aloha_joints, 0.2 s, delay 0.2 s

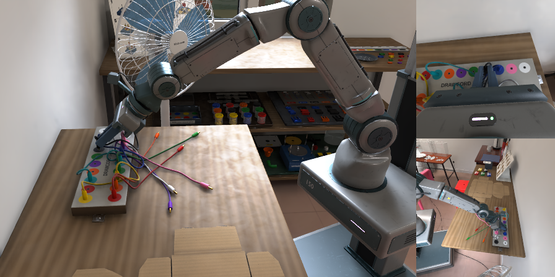R joints 20 33 4 88 -15 14 15, 740 -218 51, 67 -24 -70, -34 -94 0, 9. Torso joints 302. Camera 869 646 545, -38 -78 -50, -90 43 2
[0.347, 0.568, 0.066, 1.543, -0.258, 0.243, 0.266, 0.08, 0.302]

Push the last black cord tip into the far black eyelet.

[0.354, 0.594, 0.076, 1.535, -0.253, 0.255, 0.260, 0.00, 0.302]
